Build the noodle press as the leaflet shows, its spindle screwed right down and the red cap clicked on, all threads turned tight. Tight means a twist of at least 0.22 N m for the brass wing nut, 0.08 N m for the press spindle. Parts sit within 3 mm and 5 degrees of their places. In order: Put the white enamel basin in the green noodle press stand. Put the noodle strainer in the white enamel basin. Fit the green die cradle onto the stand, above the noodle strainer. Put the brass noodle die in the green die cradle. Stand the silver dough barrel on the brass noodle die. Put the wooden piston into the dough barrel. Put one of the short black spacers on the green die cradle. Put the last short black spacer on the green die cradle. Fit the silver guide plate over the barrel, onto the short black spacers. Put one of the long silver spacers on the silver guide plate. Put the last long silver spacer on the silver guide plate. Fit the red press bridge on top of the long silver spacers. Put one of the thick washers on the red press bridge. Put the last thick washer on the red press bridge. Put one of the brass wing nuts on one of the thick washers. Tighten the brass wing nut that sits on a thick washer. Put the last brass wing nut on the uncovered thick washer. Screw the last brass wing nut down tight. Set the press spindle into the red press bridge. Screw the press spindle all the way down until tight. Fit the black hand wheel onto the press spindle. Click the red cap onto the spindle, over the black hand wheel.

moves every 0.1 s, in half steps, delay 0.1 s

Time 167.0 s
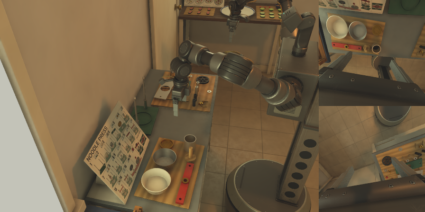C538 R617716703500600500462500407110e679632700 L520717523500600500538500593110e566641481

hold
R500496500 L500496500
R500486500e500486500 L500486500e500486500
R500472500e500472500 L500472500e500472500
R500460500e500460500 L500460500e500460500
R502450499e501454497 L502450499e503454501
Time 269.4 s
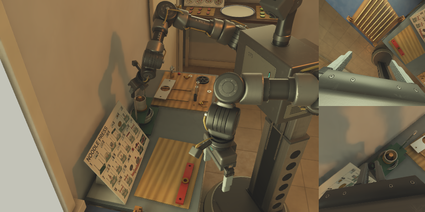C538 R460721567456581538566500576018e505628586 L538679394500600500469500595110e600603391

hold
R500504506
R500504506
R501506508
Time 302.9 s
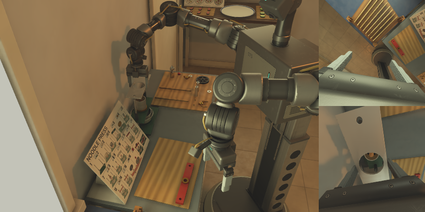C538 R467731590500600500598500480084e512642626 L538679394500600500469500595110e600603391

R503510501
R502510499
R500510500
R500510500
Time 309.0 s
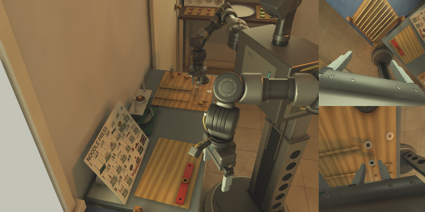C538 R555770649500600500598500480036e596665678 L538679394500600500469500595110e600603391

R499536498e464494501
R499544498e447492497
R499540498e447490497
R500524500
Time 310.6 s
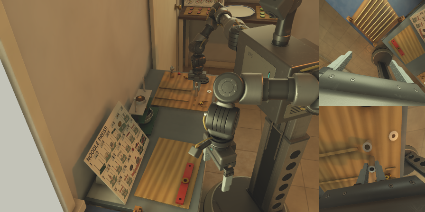C538 R555779649500600500598500481019e586663677 L538679394500600500469500595110e600603391

R502472499e507480502
R499454498e522480502
R493432494e534480504
R489418489e533482502
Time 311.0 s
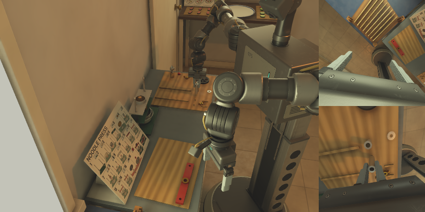C538 R555770648500600500598500481019e591660678 L538679394500600500469500595110e600603391

R479414478e509486501
R463418465e480492499
R446430448e440502495
R430446437e411508492 Le500498500
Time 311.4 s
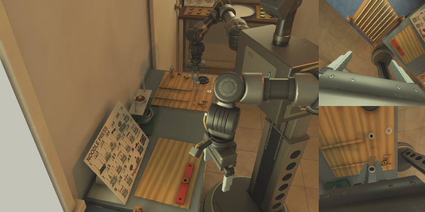C538 R550755644500600500598500481019e592657678 L538679394500600500469500595110e600603391

R420460426e385518487
R414466422
R413468420
R416468421
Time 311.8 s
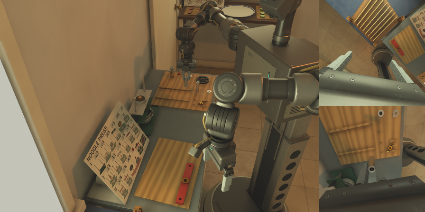C538 R534747629500600500598500481019e572660675 L538679394500600500469500595110e600603391

R419466424
R421462428e396484448 Le500502500
R421458428e401470444
R416452427e404452436
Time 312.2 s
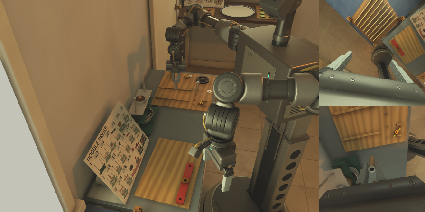C538 R518740615500600500598500481019e549660666 L538679394500600500469500595110e600603391

R417452425e410442428
R418454427e422430425
R418450427e427426417
R418450427e438422417
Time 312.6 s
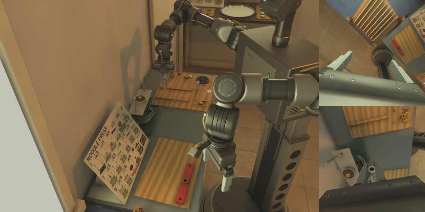C538 R501731600500600500598500481019e531649652 L538679394500600500469500595110e600603391

R418452427e444430412
R417452429e451438407
R416454427e453454407
R416460427e456466403
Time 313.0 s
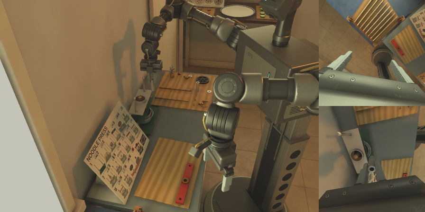C538 R482720584500600500598500481019e517632630 L538679394500600500469500595110e600603391

R419470430e459480404
R425478435e465486409
R439488447
R452496459
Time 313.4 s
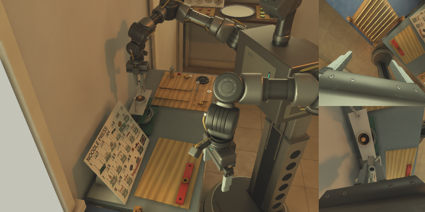C538 R467715571501600500598499481019e509629612 L538679394500600500469500595110e600603391

R469502476
R484504487
R494504496
hold
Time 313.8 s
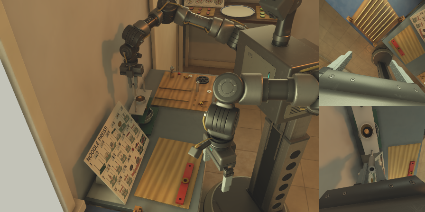C538 R462716567500600500598500481019e507630606 L538679394500600500469500595110e600603391

hold
hold
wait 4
R500504500
R500508500
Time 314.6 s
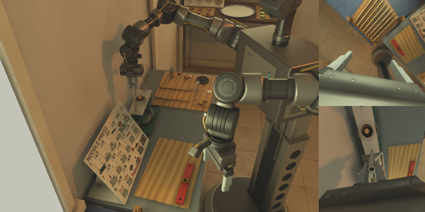C538 R462716567500600500598500481019e507630606 L538679394500600500469500595110e600603391

R500512500
R500512500
R500512500
R500512500
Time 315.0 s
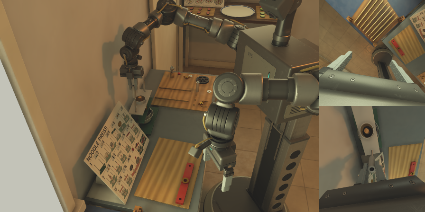C538 R462719567500600500598500481019e507632606 L538679394500600500469500595110e600603391

R500512500
R502512499
R502512499
R501512502
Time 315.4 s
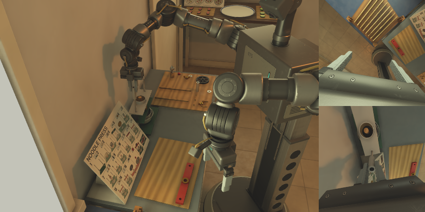C538 R462721567500600500598500481019e506634606 L538679394500600500469500595110e600603391

R501510502
R500500500
hold
hold
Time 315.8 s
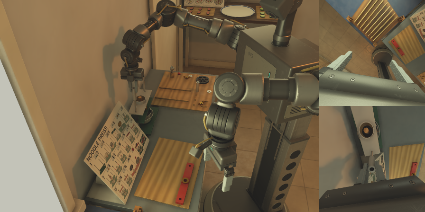C538 R462722567500600500598500481019e506634606 L538679394500600500469500595110e600603391

hold
hold
hold
hold
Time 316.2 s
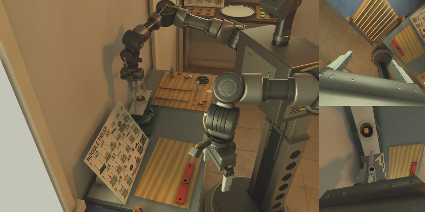C538 R462722567500600500598500481019e506634606 L538679394500600500469500595110e600603391

R501500497
hold
R502500499
R503500501
hold
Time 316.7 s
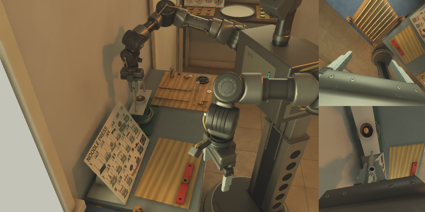C538 R462722567500600500598500481019e506634606 L538679394500600500469500595110e600603391

R501502504
R499502503
hold
R498502501
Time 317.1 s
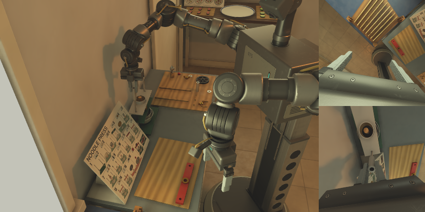C538 R462722567500600499598500481019e506634606 L538679394500600500469500595110e600603391

R497502499
hold
R499504498
R502504499
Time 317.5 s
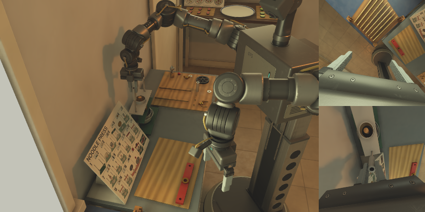C538 R462722567500600500598500481019e506634606 L538679394500600500469500595110e600603391

hold
hold
R501498502
hold
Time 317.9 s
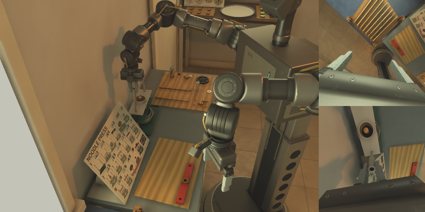C538 R462723567500600500598500481019e506634606 L538679394500600500469500595110e600603391

hold
R500516500
R500534500
R502556499
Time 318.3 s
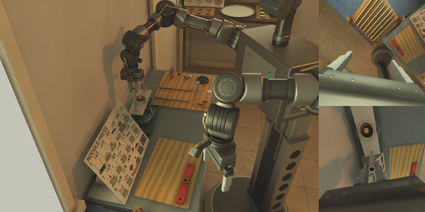C538 R462724567500600500598500481019e505636606 L538679394500600500469500595110e600603391

R500568500
R500574500
R500568500
R502552499
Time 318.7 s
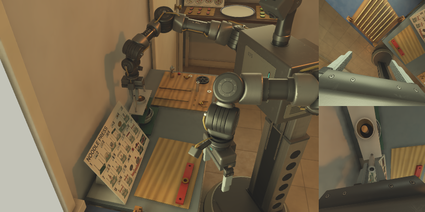C538 R462736567500600500598500481019e504643606 L538679394500600500469500595110e600603391

R502534499
R500516500
hold
hold
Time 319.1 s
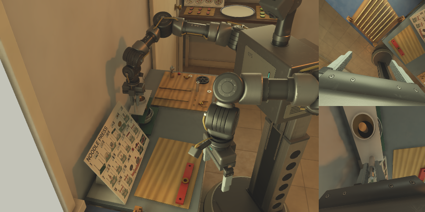C538 R462744567500600500598500481019e503648605 L538679394500600500469500595110e600603391

hold
R500502500500500500513
hold
hold
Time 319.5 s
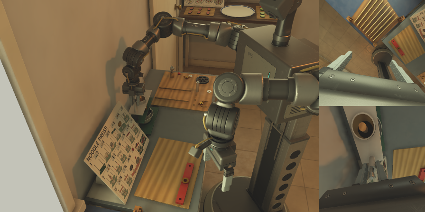C538 R462744567500600500598500481032e503648605 L538679394500600500469500595110e600603391

hold
hold
R501494502
R501488502
R500472500e503478503
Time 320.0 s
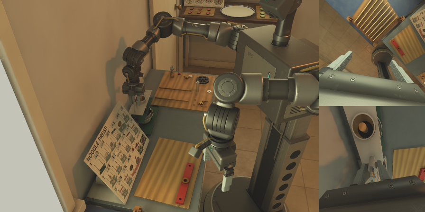C538 R462743567500600500598500481032e503648605 L538679394500600500469500595110e600603391

R500456500e506468504
R502434506e509456507
R503424514e515450516
R505422530
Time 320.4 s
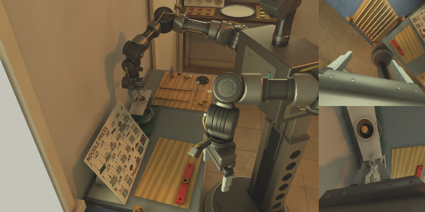C538 R462731568500600500598500481032e505640607 L538679394500600500469500595110e600603391

R510434548
R518460568
R526488582
R536516593
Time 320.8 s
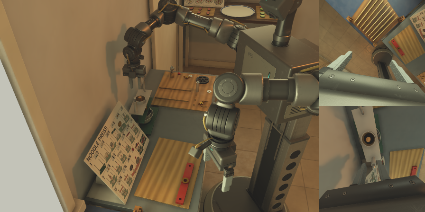C538 R466723580500600500598500481032e510634619 L538679394500600500469500595110e600603391

R543532595
R551542594
R558546589
R564546582e551526581
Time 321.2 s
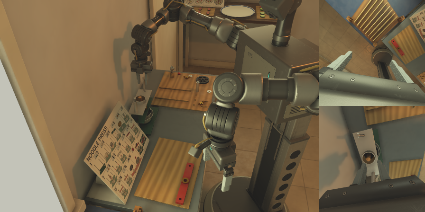C538 R476730599500600500598500481032e519640637 L538679394500600500469500595110e600603391

R570546580
R575544576
R580544574
R583542571
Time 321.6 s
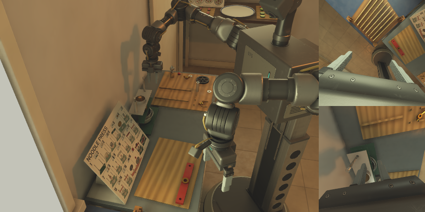C538 R490739614500600500598500481032e531647653 L538679394500600500469500595110e600603391

R584540568
R588540567
R589538564
R590538561
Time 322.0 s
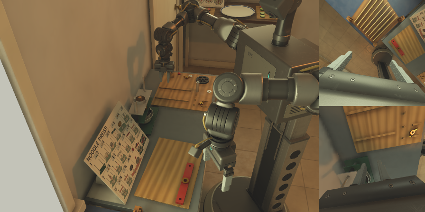C538 R508747628500600500598500481032e549656666 L538679394500600500469500595110e600603391

R592536561
R592536561e606536540 Le500502500
R593534558500500500503e603516533
R595536562502500499500
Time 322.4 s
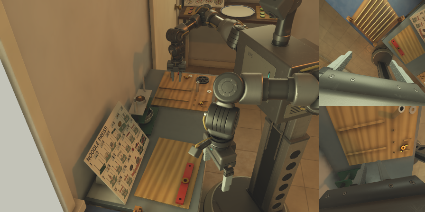C538 R526755639500600499598500481035e570664674 L538679394500600500469500595110e600603391

R595536562
R591538559
R590538560e604508507
R581540559e598510503
